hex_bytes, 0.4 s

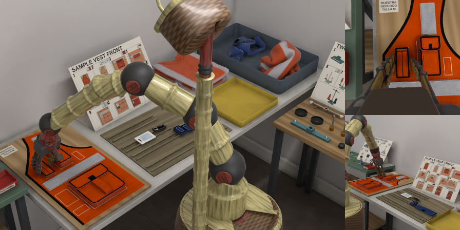R -500 1407 1628, -26 93 27, 71 0 70, 51. Base. Camera 1450, 0 58 81, 100 -1 0

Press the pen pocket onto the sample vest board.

8307FC79F8008008009D4800800800
